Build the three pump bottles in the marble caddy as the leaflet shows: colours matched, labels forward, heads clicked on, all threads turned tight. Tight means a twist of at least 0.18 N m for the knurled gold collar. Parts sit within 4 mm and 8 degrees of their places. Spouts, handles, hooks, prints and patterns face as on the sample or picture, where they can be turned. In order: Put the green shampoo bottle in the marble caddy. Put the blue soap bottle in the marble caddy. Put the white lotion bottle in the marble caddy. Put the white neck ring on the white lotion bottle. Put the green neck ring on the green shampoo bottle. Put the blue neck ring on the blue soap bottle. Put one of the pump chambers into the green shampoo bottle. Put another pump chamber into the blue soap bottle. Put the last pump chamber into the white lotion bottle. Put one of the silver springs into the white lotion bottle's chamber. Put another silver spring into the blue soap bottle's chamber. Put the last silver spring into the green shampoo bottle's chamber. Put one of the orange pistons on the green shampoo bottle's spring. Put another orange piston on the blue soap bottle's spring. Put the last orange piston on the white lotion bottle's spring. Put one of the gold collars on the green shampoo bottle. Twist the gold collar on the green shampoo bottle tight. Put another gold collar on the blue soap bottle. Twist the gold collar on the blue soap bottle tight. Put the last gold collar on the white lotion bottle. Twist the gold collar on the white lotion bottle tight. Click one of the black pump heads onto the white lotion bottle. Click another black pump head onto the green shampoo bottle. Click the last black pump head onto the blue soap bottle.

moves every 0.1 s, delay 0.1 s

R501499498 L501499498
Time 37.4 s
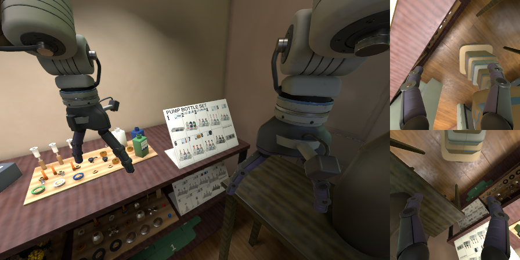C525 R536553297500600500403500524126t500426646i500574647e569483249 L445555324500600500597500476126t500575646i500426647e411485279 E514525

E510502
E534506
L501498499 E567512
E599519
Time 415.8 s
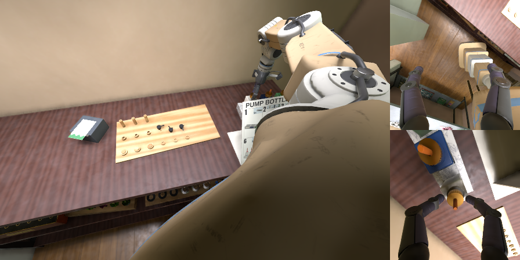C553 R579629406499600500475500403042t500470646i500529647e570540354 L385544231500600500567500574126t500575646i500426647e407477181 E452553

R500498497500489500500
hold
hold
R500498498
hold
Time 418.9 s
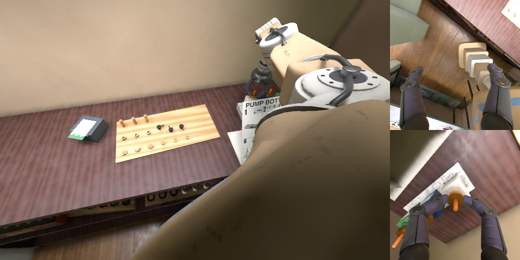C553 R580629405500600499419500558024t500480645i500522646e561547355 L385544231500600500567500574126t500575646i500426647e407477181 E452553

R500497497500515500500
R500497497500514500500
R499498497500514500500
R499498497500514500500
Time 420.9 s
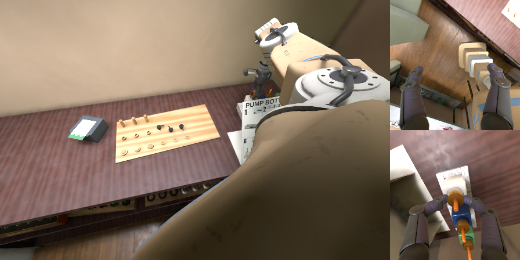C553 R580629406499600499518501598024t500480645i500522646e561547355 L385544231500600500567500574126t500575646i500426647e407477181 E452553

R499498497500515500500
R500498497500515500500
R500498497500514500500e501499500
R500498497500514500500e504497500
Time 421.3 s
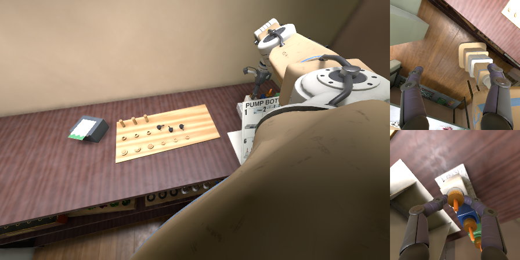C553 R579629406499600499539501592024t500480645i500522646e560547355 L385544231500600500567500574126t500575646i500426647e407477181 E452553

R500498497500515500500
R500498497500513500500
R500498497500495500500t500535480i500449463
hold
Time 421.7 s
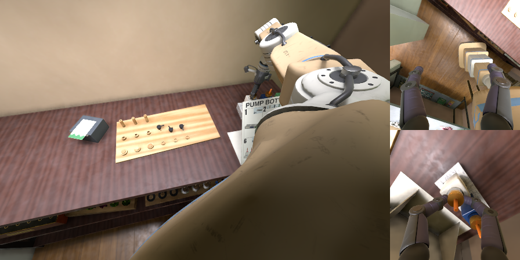C553 R580629406499600499557501582024t500480645i500522646e561547355 L385544231500600500567500574126t500575646i500426647e407477181 E452553

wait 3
Rt500521491i500467484
Rt500502499i500496499
Rt500498500i500502500
Rt500497500i500504500
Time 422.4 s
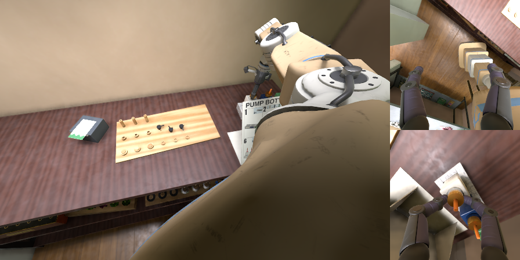C553 R580629406499600499550501587027t500479645i500522646e561546355 L385544231500600500567500574126t500575646i500426647e407477181 E452553

Rt500495500i500505500
Rt500493500i500506500
Rt500494501i500504501
Rt500497501
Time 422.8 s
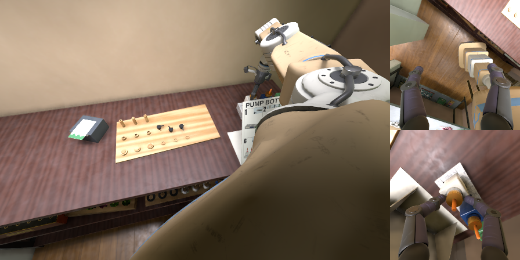C553 R580629406499600499550501587039t500472645i500528646e561546355 L385544231500600500567500574126t500575646i500426647e407477181 E452553

hold
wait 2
R499489497t500495500i500505500
R498480497
R495474497501498500500e499485502
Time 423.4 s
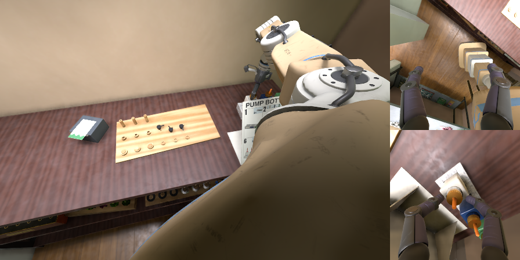C553 R579627406499600499549501587046t500468646i500531647e561545355 L385544231500600500567500574126t500575646i500426647e407477181 E452553

R492472494500497500500e510479500
R491469493500496500500e530473494
R484470492500492500500e537472490
R473473488500486500500e528475489
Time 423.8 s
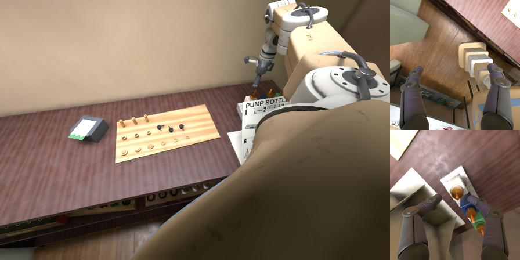C553 R576615405499600500545500589051t500466646i500534647e568537355 L385545231500600500567500574126t500575646i500426647e407477181 E452553

R464477483499481500500e515478492
R453482482500475500500e503483497
R443490479500470500500e495489501
R437499477499466500500e486493505
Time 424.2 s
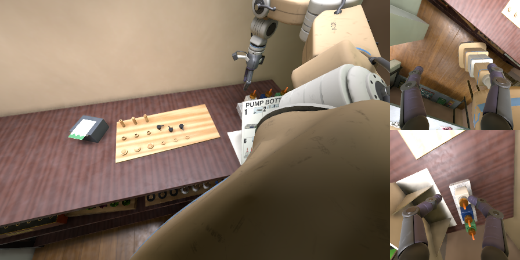C553 R558607399500600500514500599051t500466646i500534647e577527351 L385544231500600500567500574126t500575646i500426647e407477181 E452553

R436506477499465501500e475494509
R435511477499464501500e469495510
R436514477500464501500
R435517477500464502500
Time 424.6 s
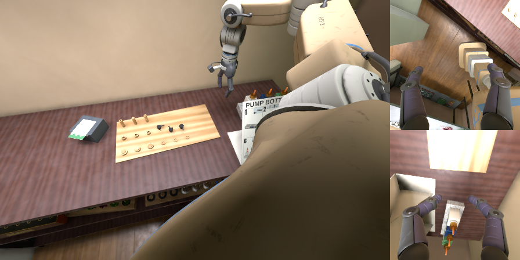C553 R532611390502600500463501593051t500466646i500534647e568524354 L385544232500600500567500574126t500575646i500426647e408477181 E452553

R435519477499464502500
R437520478499464501500
R436521478499464501500
R439523478500465501500
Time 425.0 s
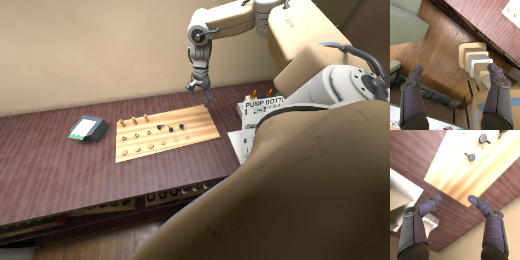C553 R504620381501600500420501561052t500466646i500534647e549525357 L385544232500600500567500574126t500575646i500426647e408477181 E452553

R441526478500465502500
R443530479500467502500
R450534482500472501500e447532482
R461537485500479501500e453534481
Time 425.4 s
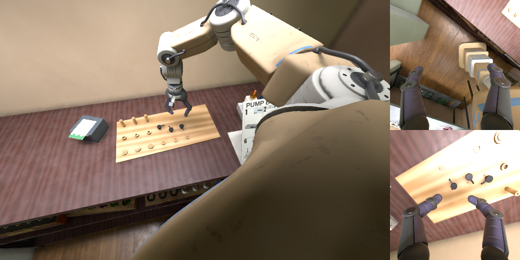C553 R479632373501600500401501515052t500466646i500534647e525531355 L386544231500600500567500574126t500575646i500426647e408477181 E452553

R476536490500488501500
R488527495501495501500
R497519498
R501509499
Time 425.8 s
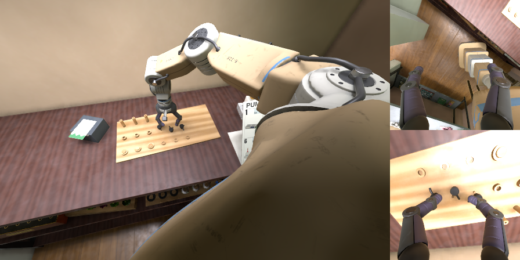C553 R470646370501600500400501499052t500466646i500534647e510544347 L386544231500600500567500574126t500575646i500426647e408477181 E452553

R502503499500500501500
hold
hold
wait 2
R501498500
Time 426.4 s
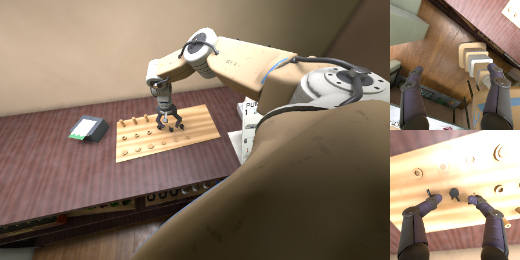C553 R470648370500600500400500499052t500466646i500534647e510546347 L386544231500600500567500574126t500575646i500426647e408477181 E452553

R502498501
R503499500
hold
hold
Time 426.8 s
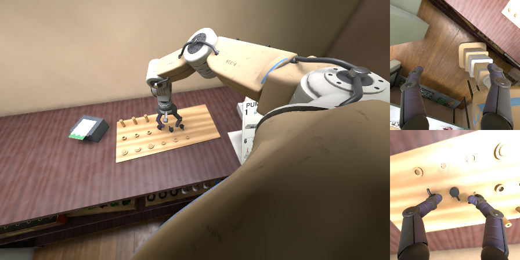C553 R470648370500600500400500499052t500466646i500534647e510546347 L386544231500600500567500574126t500575646i500426647e408477181 E452553

R501498499
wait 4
R502503498t500505500i500494500
R503508498500501500500
R503511499t500505500
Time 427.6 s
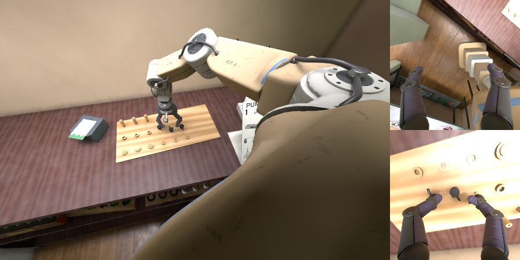C553 R470649370500600500400500499050t500466646i500533647e510547347 L386544231500600500567500574126t500575646i500426647e408477181 E452553

R502513499500501500500t500505500i500494500
R501511499t500505500i500494500
R501507498t500505500i500494500
Rt500505500i500494500
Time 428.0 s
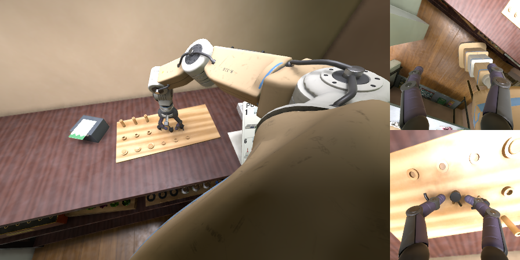C553 R470655370500600499400500500036t500473646i500526647e508552344 L386544231500600500567500574126t500575646i500426647e408477181 E452553

Rt500505500i500494500
R502498499t500505500i500494500
R502498499500501500500t500505500i500494500
Rt500505500i500494500
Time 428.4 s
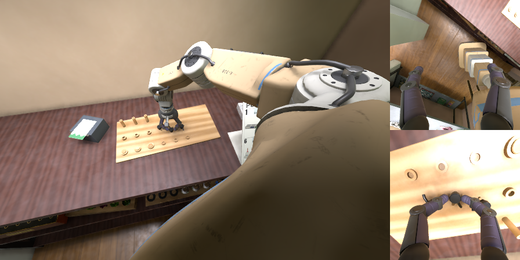C553 R470656370500600499400500500023t500479646i500519647e508553344 L386544231500600500567500574126t500575646i500426647e408477181 E452553

Rt500503499i500495498
Rt500508497i500487495
Rt500513494i500479490
Rt500515493i500477489
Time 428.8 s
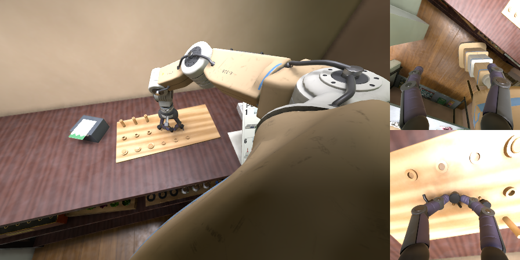C553 R471656370500600499400500501019t500481646i500517647e508553344 L386544231500600500567500574126t500575646i500426647e408477181 E452553

Rt500516494i500477490
R501497499t500515494
R501490499
R502480499
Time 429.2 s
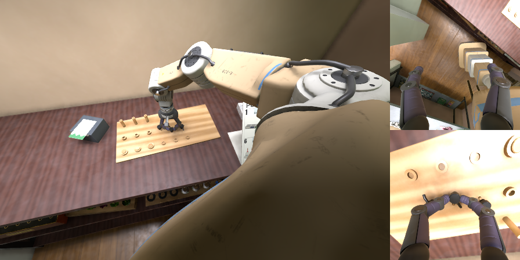C553 R470656370500600499400500501017t500482646i500516646e508553344 L386544231500600500567500574126t500575646i500426647e408477181 E452553

R506466499500498500500
R512456501500494500500
R525450506500483500500
R538449511500471500500
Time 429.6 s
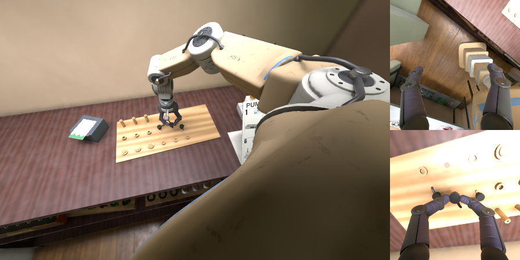C553 R472643371500600500400500497017t500482646i500516646e514542350 L386544231500600500567500574126t500575646i500426647e408477181 E452553

R548456514500462499500e546471515
R553464516499456499500e549479511
R557471517499453499500e548484506
R560475518500452499500e550490503
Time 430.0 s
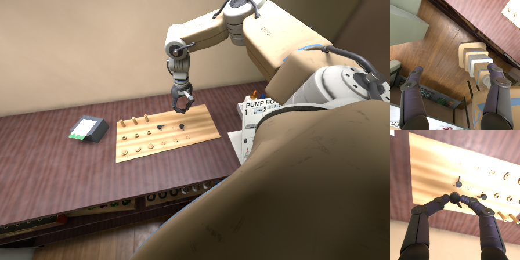C553 R491624377499600500415500447017t500482646i500516646e535528357 L386544231500600500567500574126t500575646i500426647e408477181 E452553

R559479518500453499500e545491499
R561481519500452499500
R560484518500453499500
R560485518500453499500
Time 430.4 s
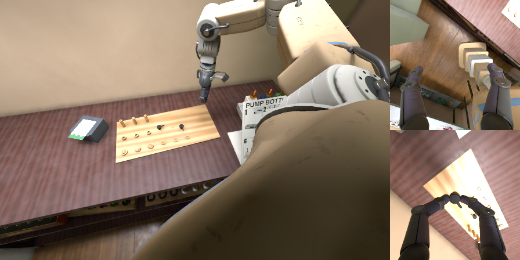C553 R517615385499600500472500404017t500482646i500516646e558523356 L386544231500600500567500574126t500575646i500426647e408477181 E452553

R563485519501451499500
R562486519501452499500
R561486519501452499500e520504493
R561486519501453499500e512505496
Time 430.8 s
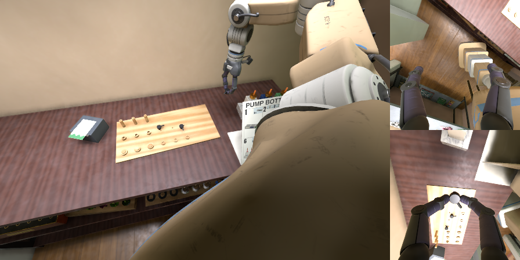C553 R543609394499600500541500409017t500482646i500516646e573523352 L385544232500600500567500574126t500575646i500426647e408477181 E452553

R561488518501457499500e504503499
R556492517501464499500e494502503
R547500515501475498500e486505507
R535507511501487498500e482509509
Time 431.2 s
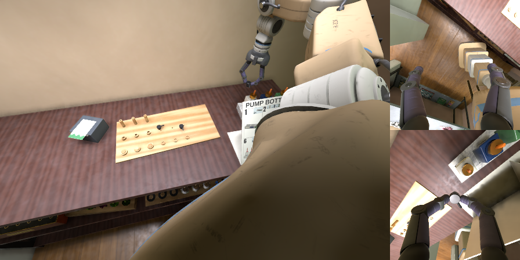C553 R568605402498600499587501450017t500482646i500516646e577525351 L385544232500600500567500574126t500575646i500426647e407477181 E452553

R520510506501494498500
R508509502501498499500
R502505499
hold
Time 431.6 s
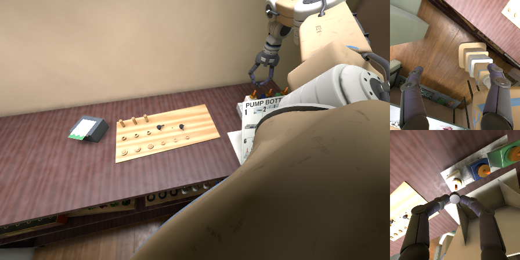C553 R579610405500600499592500461017t500482646i500516646e572529353 L385544231500600500567500574126t500575646i500426647e407477181 E452553

hold
R500498498
hold
hold
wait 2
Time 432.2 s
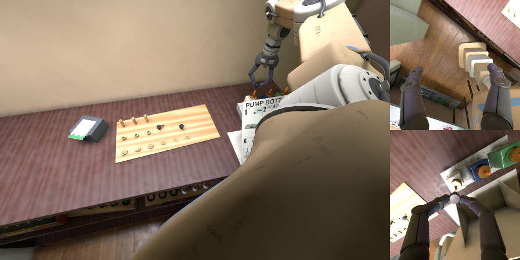C553 R579610405500600500592500461017t500482646i500516646e572529353 L385544231500600500567500574126t500575646i500426647e407477181 E452553

hold
hold
R499498497
hold
R499498497
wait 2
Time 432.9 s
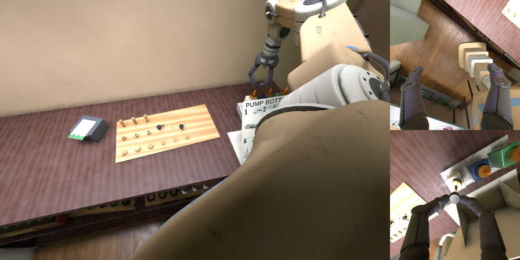C553 R578610405500600500592500461017t500482646i500516646e573529353 L385544231500600500567500574126t500575646i500426647e407477181 E452553

hold
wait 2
R502502498500501500500
R503506499500502500500
R503508499
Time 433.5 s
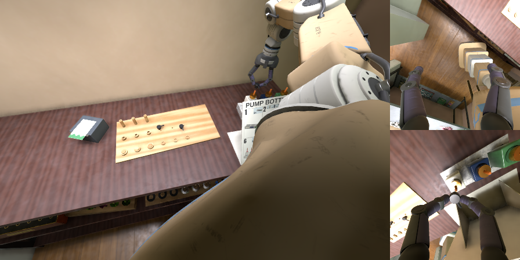C553 R579612405500600500592500460017t500482646i500516646e573529353 L385544231500600500567500574126t500575646i500426647e407477181 E452553

R502509498
R501510498
R500508498
hold
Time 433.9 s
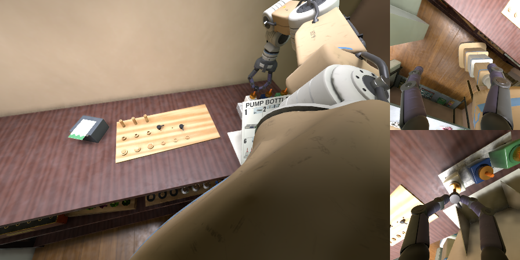C553 R580616405500600500591500459017t500482645i500516646e572532353 L385544231500600500567500574126t500575646i500426647e407477181 E452553

R500499498
hold
hold
R500502498t500524488i500465481
R500505498t500535478i500452464
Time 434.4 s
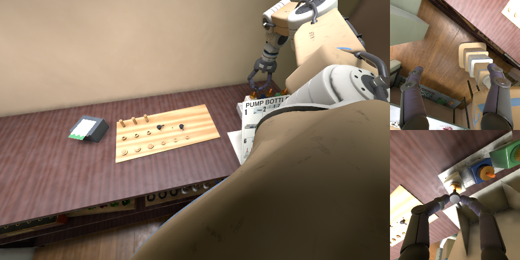C553 R580617405500600500591500459017t500482645i500516646e572532353 L385544232500600500567500574126t500575646i500426647e407477181 E452553

R500507498t500536477i500450462
R500508499t500535478
R501509499t500534479
R502511498i500449462e498509501
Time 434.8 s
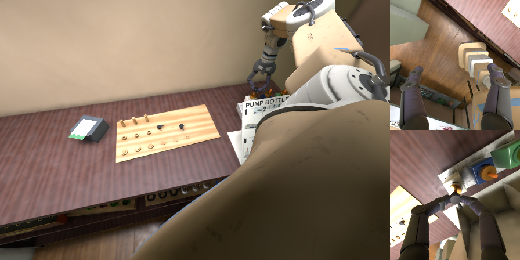C553 R579618406500600500591500459015t500485644i500517646e571533354 L385545232500600500567500574126t500575646i500426647e408477182 E452553

R502510498
hold
R502507499
R502507499500500500500
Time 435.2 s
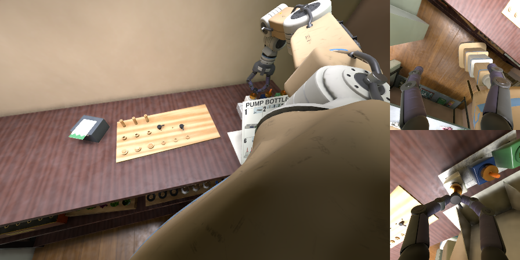C553 R579620406500600500591500459015t500485643i500517646e571535355 L385545232500600500567500574126t500575646i500426647e408477182 E452553

hold
hold
R503503499t500532482i500451465
R503500499t500527486i500457473
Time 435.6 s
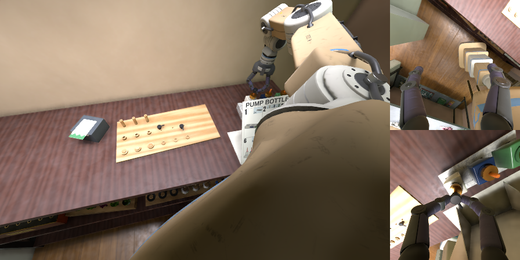C553 R579619406500600500591500459015t500485643i500517646e571534355 L385545232500600500567500574126t500575646i500426647e408477182 E452553

R502498498t500521490i500463480
R501497498t500519492i500468484
R501497498t500517493i500471486
Rt500516494i500474488
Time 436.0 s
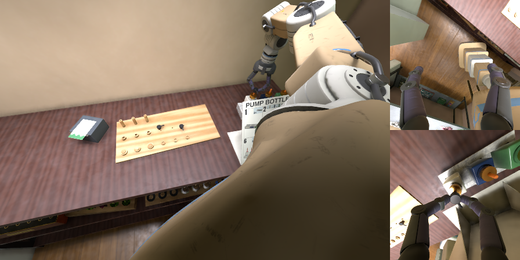C553 R579619406500600500591500459016t500484644i500517646e572534353 L385544232500600500567500574126t500575646i500426647e407477181 E452553

Rt500515494i500476489
Rt500515494i500477490
Rt500511496i500483493
Rt500504499i500494498
Rt500499500i500501500
Rt500497500i500503500
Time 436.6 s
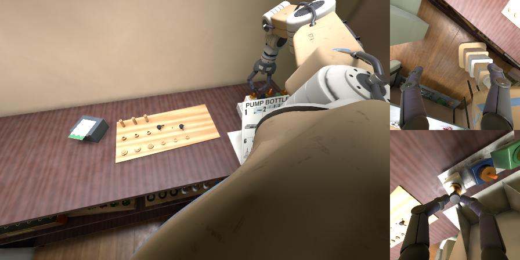C553 R580619406500600500591500459018t500482645i500517647e572534353 L385544231500600500567500574126t500575646i500426647e407477181 E452553

Rt500495500i500504500
Rt500493500i500507499
Ri500506500
Rt500498501i500504500
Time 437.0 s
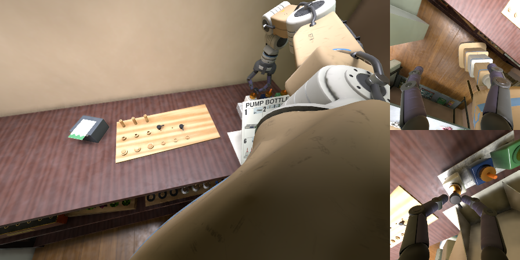C553 R580619405500600500591500459027t500477645i500522647e572534353 L385544231500600500567500574126t500575646i500426647e407477181 E452553

Ri500501500
hold
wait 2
R499489497t500490500i500509500
R495480496500501500500
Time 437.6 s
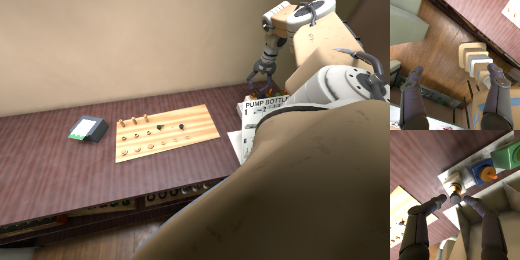C553 R580619405500600500591500459033t500475646i500525646e572534353 L385544231500600500567500574126t500575646i500426647e407477181 E452553

R478476492500502501500
R460479487500504501500
R445487484500509502500
R437496482499514503500
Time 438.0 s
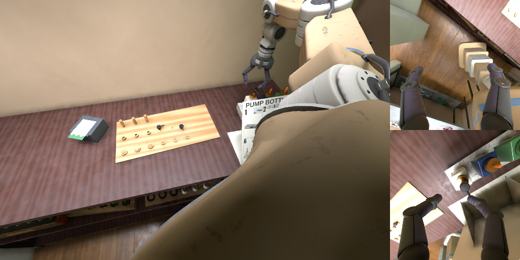C553 R570610403499600500590501456051t500465646i500533646e576529351 L385544231500600500567500574126t500575646i500426647e407477181 E452553

R433503481499517504500
R433508481499519505500
R434509480498519505500
R432510480497520506500
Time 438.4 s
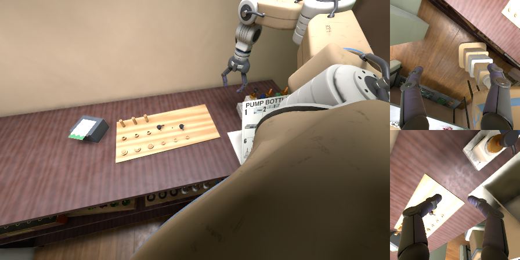C553 R543611397495600501577505436052t500465646i500534646e574529352 L385544232500600500567500574126t500575646i500426647e408477181 E452553

R433510481497519506500
R432510480497519505500e465502510
R433510481497519505500e460503508
R434510481497519505500e457506505
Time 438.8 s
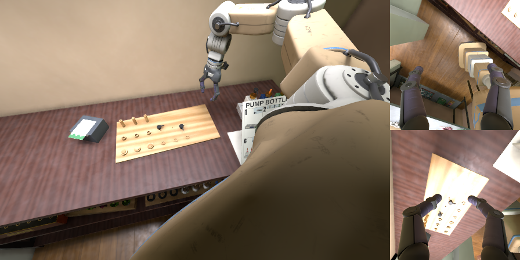C553 R513616389488599500555507417052t500465646i500534646e561530356 L385544231500600500567500574126t500575646i500426647e408477181 E452553

R433513481497520505500
R436515482497519505500
R437519482496519506500
R438524482496519505500
